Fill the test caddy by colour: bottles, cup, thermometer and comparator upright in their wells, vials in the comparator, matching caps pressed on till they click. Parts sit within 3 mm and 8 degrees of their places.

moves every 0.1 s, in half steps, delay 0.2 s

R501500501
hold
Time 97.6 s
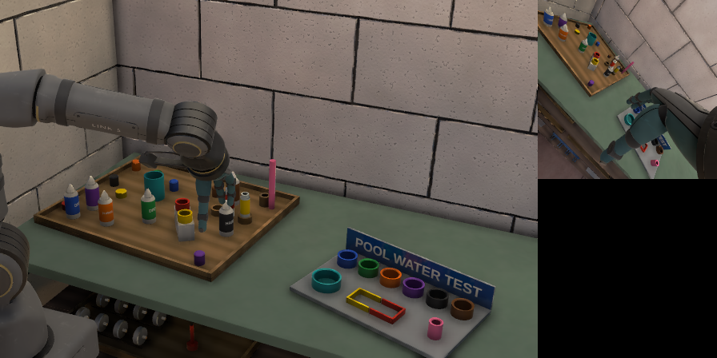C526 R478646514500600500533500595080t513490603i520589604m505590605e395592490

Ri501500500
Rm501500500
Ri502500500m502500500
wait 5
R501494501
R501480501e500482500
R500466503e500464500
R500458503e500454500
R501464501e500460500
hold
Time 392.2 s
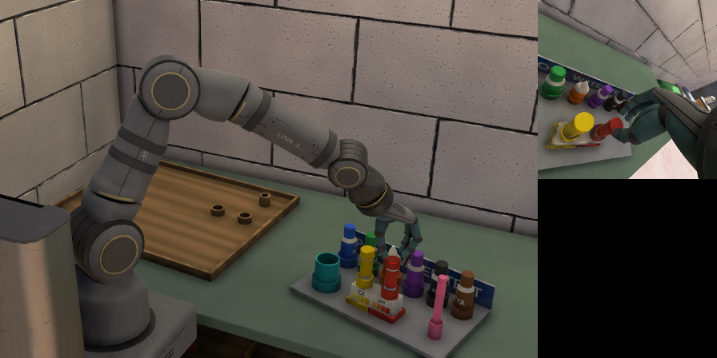C526 R556673531500600500596500527019t513524605i520556605m506555606e462592513

Rt500505500i500495500m500494500
Rt500505500i500495500m500494500
Rt500505500i500495500m500494500
Rt500505500i500495500m500494500
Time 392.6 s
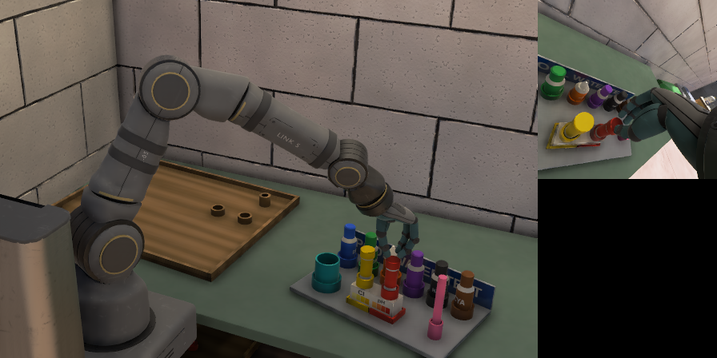C526 R556673531500600500596500527008t513529605i520550605m506548606e462592513

Rt499505500i500495500
R499504502m500498499
R499508502t500506498i499497499m499497498
R500512500t501510496i499495498m499496497
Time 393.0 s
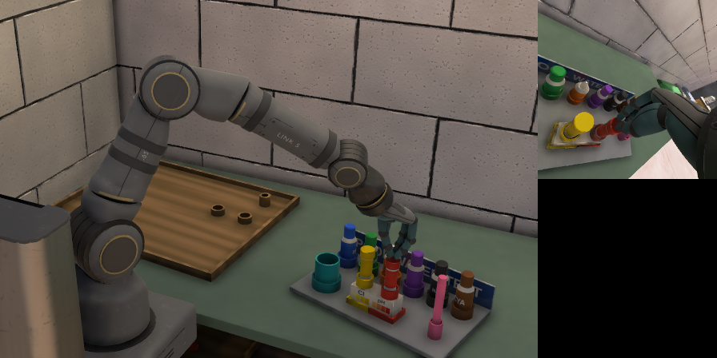C526 R556673531500600500596500527000t513534605i520545606m506542606e462592513

R502510501t501508497i499496499m499496498
R502508501t500504499i500498500m500498499
Rt500505498i499498499m500497499
Rt501509497i499496498m500495498
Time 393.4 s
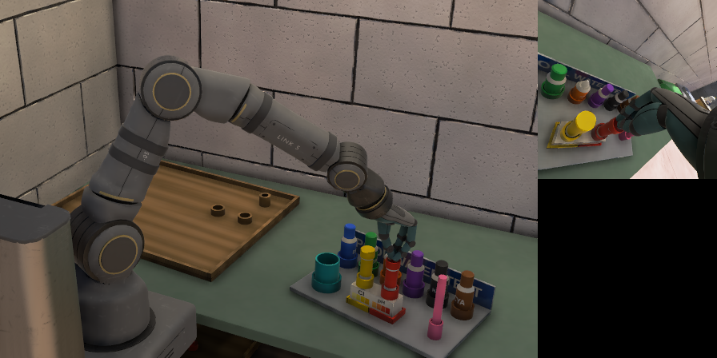C526 R556674531500600500596500527000t513537604i520543605m505542605e462593513

Rt501511496
hold
hold
R500512500
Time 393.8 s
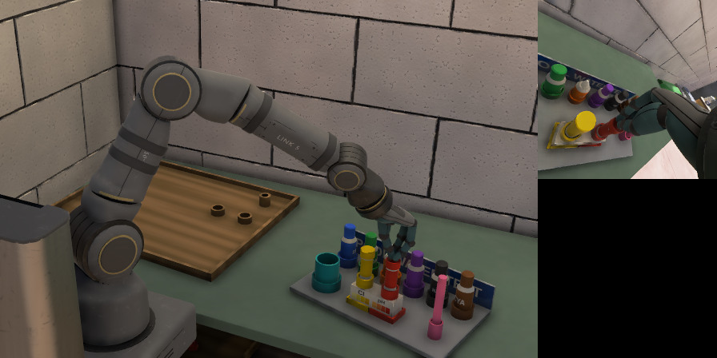C526 R556674531500600500596500527000t513537604i520542605m506541605e462593513

R500518500
R500524500
R499530502
R500532503
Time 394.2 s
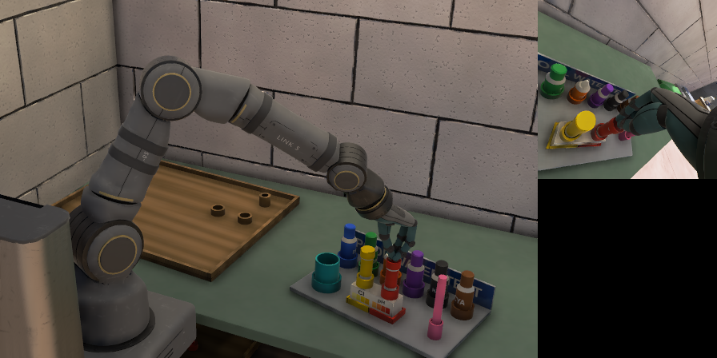C526 R556674531501600500596499527000t513537604i520542605m506541605e463593513

R500534503m499496498
hold
R500532503
R500524503
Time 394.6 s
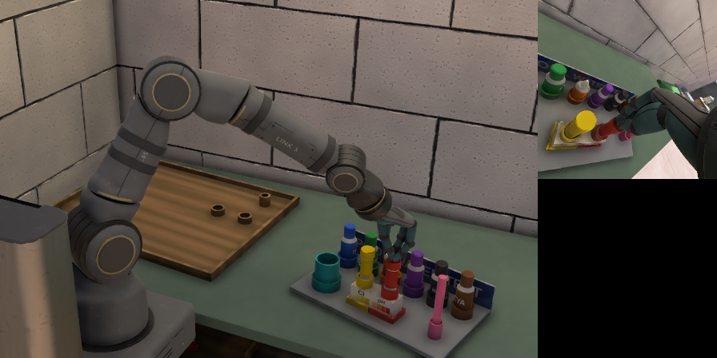C526 R556675531501600501596499527000t513537604i520542605m505541605e463593513

R502516501
R502510501
R500506500
R500504500
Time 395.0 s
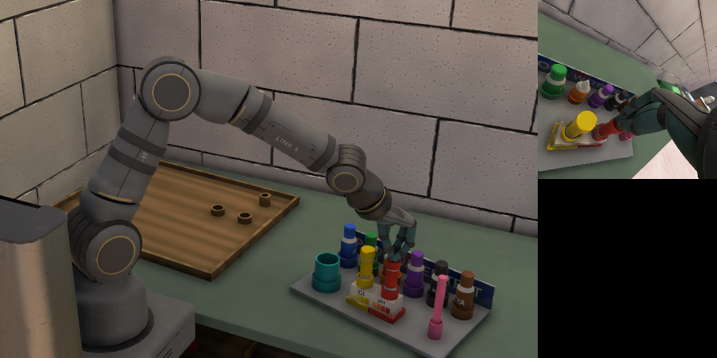C526 R556675531500600501596499527000t513537604i520542605m505541605e463593513

hold
hold
hold
R499484502
R494468508t500509497
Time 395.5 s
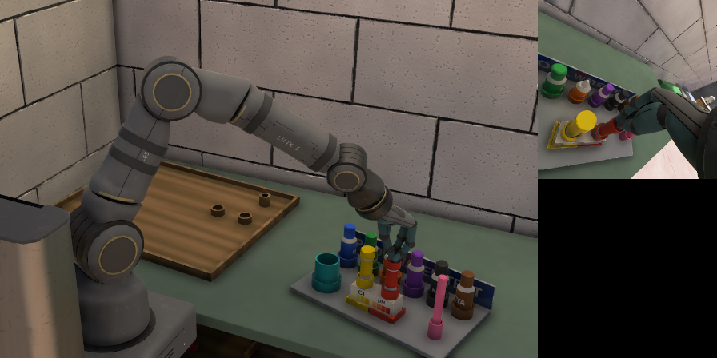C526 R556675531500600500596500527000t513537604i521543605m505541605e462593513

R479460529503496500500t500502499i499501500m500502500
R459468554504494501500t500488500i500512501m501514501
R436484579506490502500t500483501i500518501m500518501
R421498598507488503500t499479500i500517500m500519500
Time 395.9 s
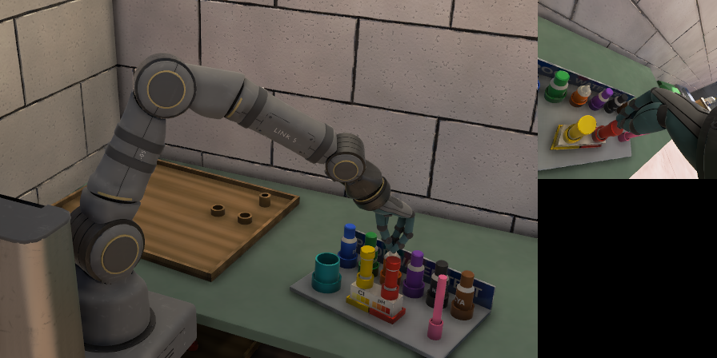C526 R552669536500600502596500529002t513534604i520548606m505548605e458591513

R413508607509488505500t499485500i500512499
R411514611509488505500
R411516611509486505500
R410518612509486505500m500501500
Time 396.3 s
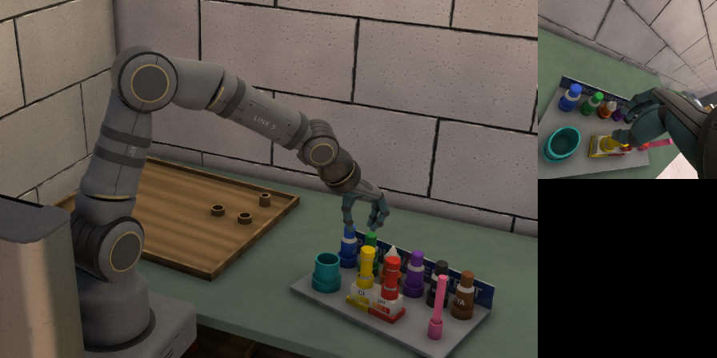C526 R540670552498600506594500535033t512517604i520563605m505563605e451589513

R410516612510486503500
R410516612509486505500
R410516612509486505500
R411516611509486505500
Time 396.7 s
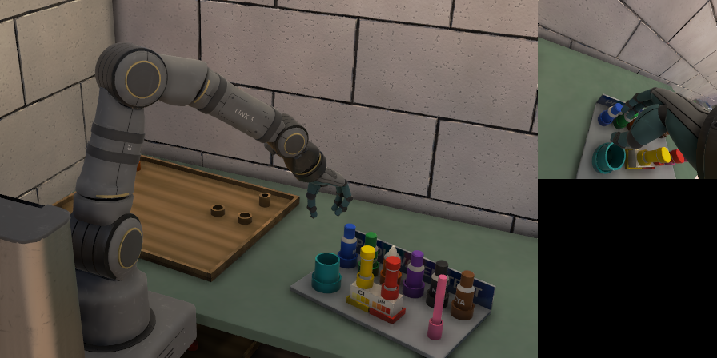C526 R522673573495599511590500543036t512515604i520564605m505563605e447588515

R411516611509488505500
R411516611509488505500
R410516612511488506500
R410516612511486506500
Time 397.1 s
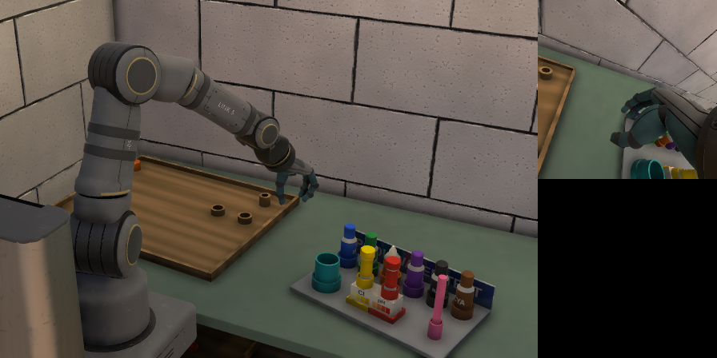C526 R509675590491598515587500549036t512515604i520564605m505563605e444589520

R411516611511486506500
R411516611508486506500
R411516611508486506500
R411516611508486506500
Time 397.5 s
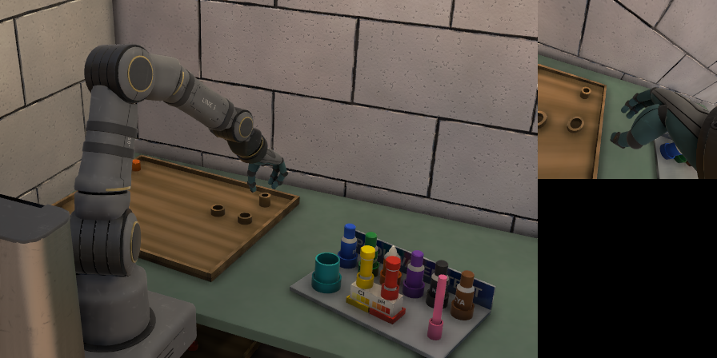C526 R494678609487597520583500555036t512515604i520564605m505563605e440593528

R412518612511486506500
R412516612511488506500
R412516612509488508500
R411516611508486506500
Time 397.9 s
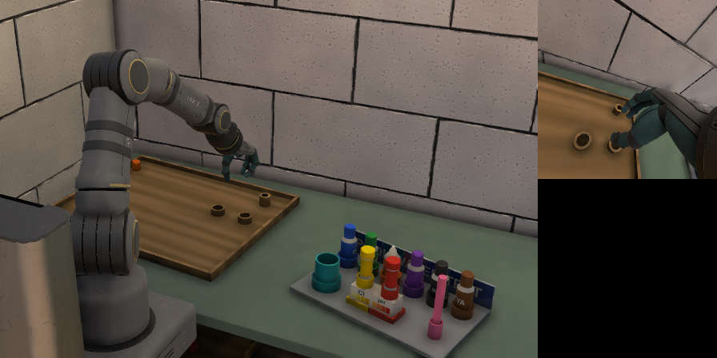C526 R479681628482596523579500562036t512515604i520564605m505563605e437598538

R411516611508486506500
R411518611508486506500
R411518611509488508500
R412522609509488508500
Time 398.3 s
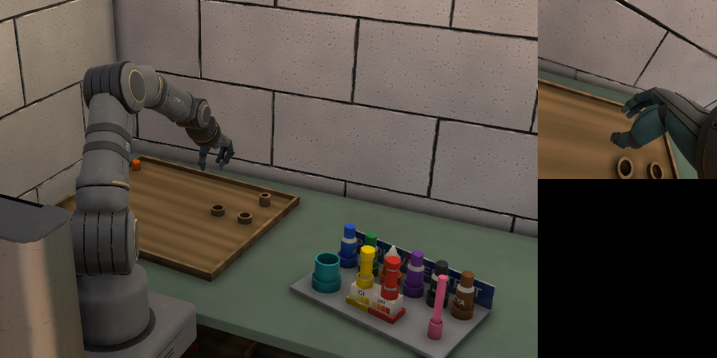C526 R463684646477594525574500568036t512515604i520564605m505563605e434608547

R417536603509488508500
R425548596508488506500
R443550577506490505500
R458544556505492504500
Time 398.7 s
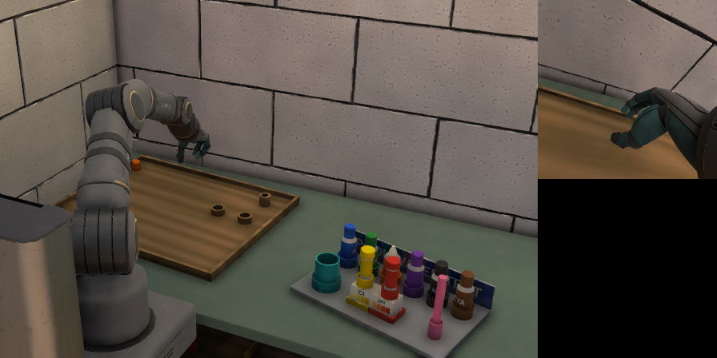C526 R449689664471592527569500573036t512515604i520564605m505563605e432623557

R476528532
hold
R499502504
hold
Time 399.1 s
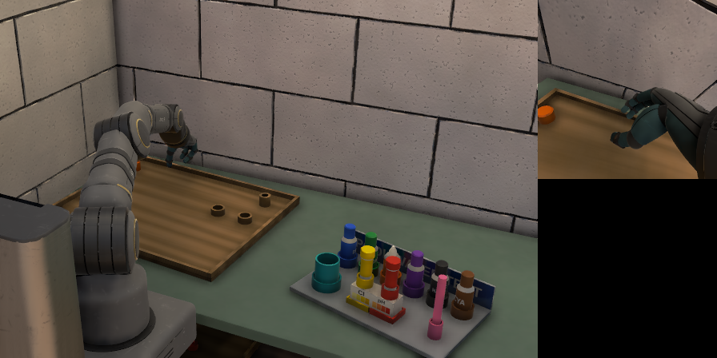C526 R443695672468591527566500575036t512515604i520564605m505563605e433636561

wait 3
R503498497
R504498495
hold
hold
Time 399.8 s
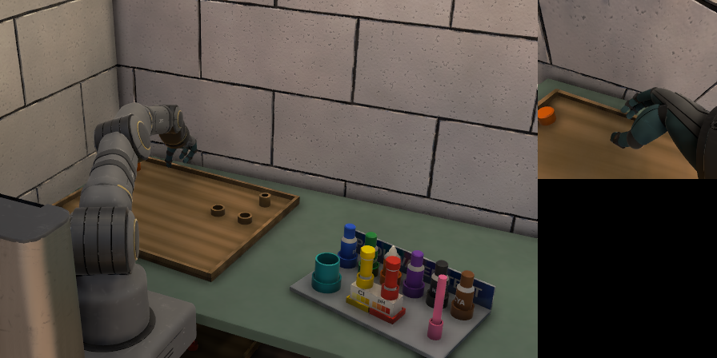C526 R443695672469591528566500575036t512515604i520564605m505563605e433635561

hold
B500501500
B500509500
B500524500
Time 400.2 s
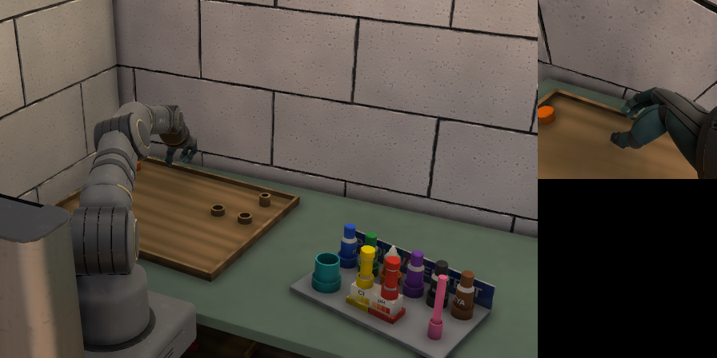C526 R443695672468591528566500575036t512515604i520564605m505563605e433635561

B499540500
B499550500
B499553500
B500548500
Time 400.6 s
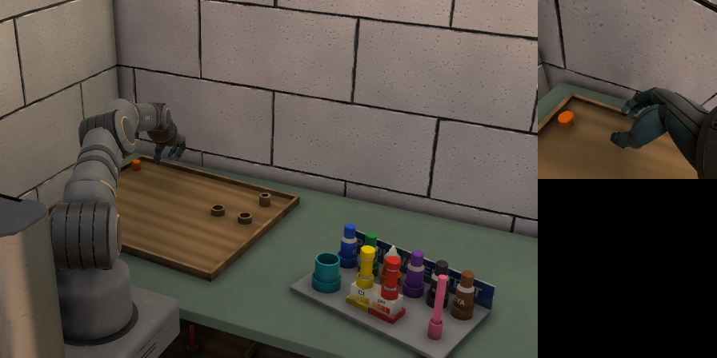C526 R429695677468591528566500575036t512515604i520564605m505563605e419635567

B500536500
B500519500
hold
hold
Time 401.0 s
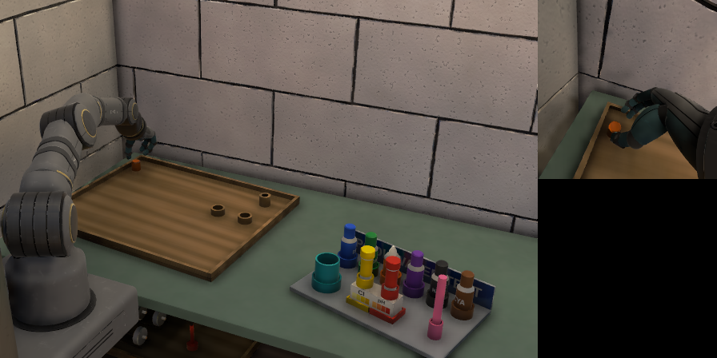C526 R414695684469591528566500575036t512515604i520564605m505563605e405635573

hold
hold
hold
hold
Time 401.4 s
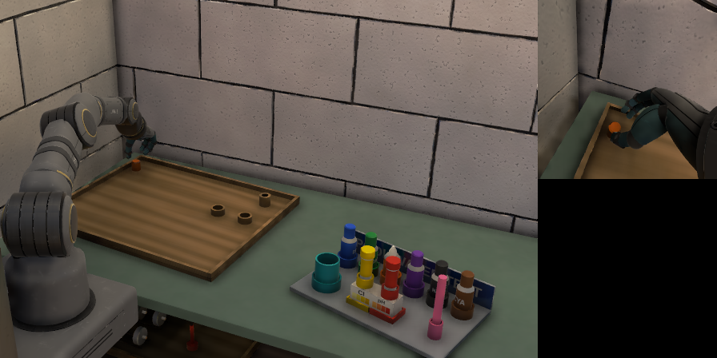C526 R415695683468591528566500575036t512515604i520564605m505563605e405635573

hold
R502502501500494500500
R500504503500490500500
R501508506500482500500
R499510507502478501500
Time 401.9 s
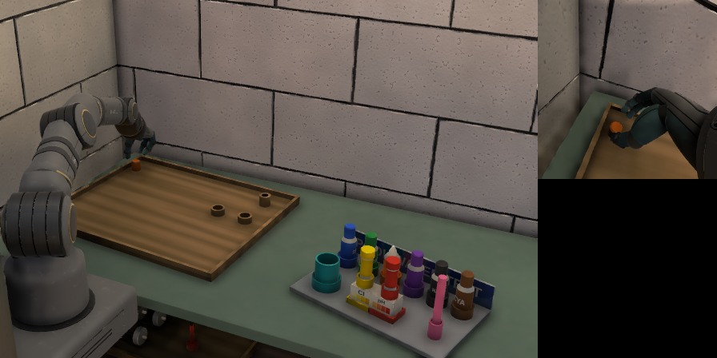C526 R415695684468591527564500577036t512515604i520564605m505563605e406636573

R502520507502480501500
R502532504502484501500t500503500i500498500m500497500
R500536503500490500500i499500500m500499500
R502534501t501507499i499498500m500497499
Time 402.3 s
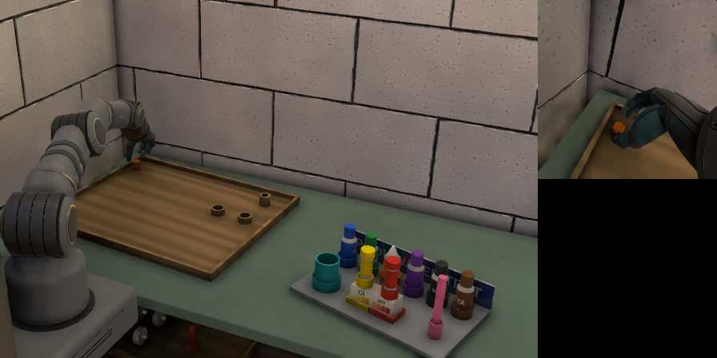C526 R415699685465591523555500583035t512516604i520563605m505563605e410640574

R500522500t501500500i500500501m501500500
Rt500503500i500498500m500498500
Rt500499500i500499500
Rt500501500m500499500
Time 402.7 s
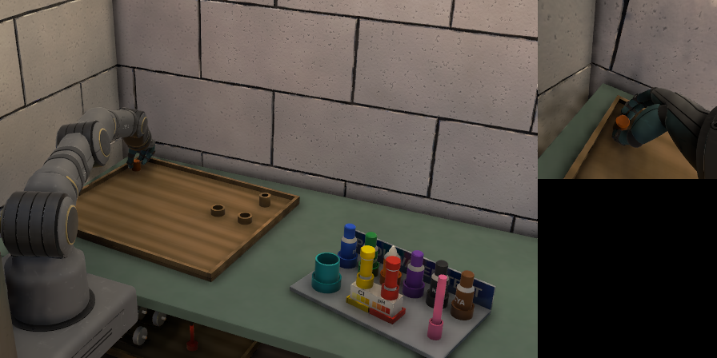C526 R415703685465591522553500585030t513519604i520562605m506561605e411644575

Rt500505499i500497499m500497499
Rt500503500i500496500m500496500
Rm500496500
Rt500502501i500497501m500496501
Ri500496500m500496500
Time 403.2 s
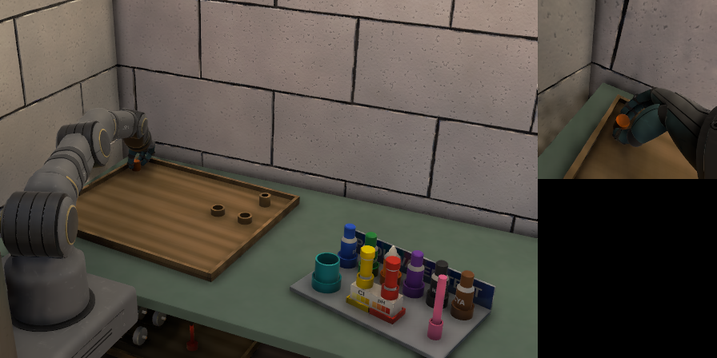C526 R415703685465591523553500585023t513523604i520559605m505557605e411644575

Rt500503500i500496500m500495500
Rt500499500i500495500m500500499
Ri500495500m500501500
Rt500504499i500500499m500498499
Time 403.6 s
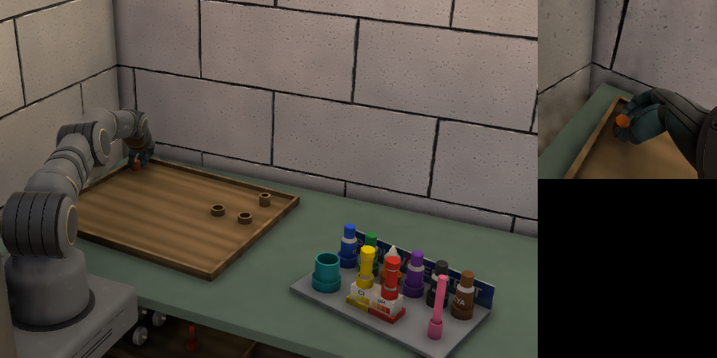C526 R415703685465591523553500585019t513523605i520555605m505554606e411644575

Rt500509498i500499499m500496499
hold
R503498500t500506499
R503486500t500506498i499497499
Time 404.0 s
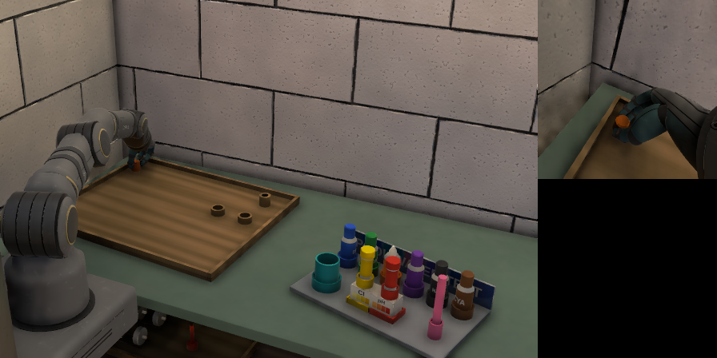C526 R415703685465591523553500585018t513523604i520554605m506554605e411644575

R503472500t501508498m500496499
R501460498
R501460498
R501470498m499495498
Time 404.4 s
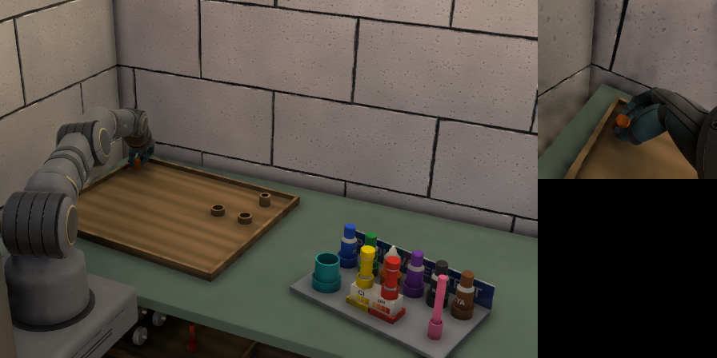C526 R415701685465591523553500585017t513524604i520554605m506554605e411642575

Ri500496499
Rt500508498
hold
Rt500509498
